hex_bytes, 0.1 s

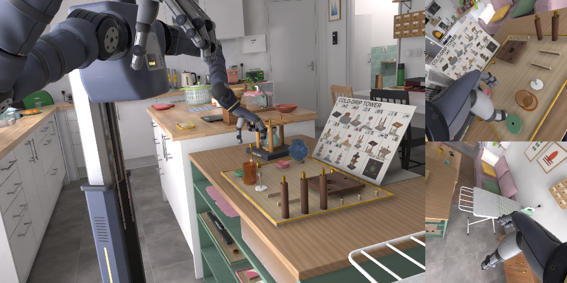R -60 -3 524, 0 100 0, 97 0 -25, 96, tips 15 -12 123, 21 106 124, 4 106 125, -13 107 122, -28 104 102. L 119 326 1286, 0 100 -1, -99 0 16, 65, tips 15 -6 124, 24 -87 125, 6 -87 125, -10 -40 66, -22 -39 59. Base. Camera 496, -2 24 97, 100 9 0

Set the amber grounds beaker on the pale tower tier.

80080080080080080000080080080080080080080080080080080080080080080088D8278838037FE81E506800800800800800800800800800800800800800800800800800800
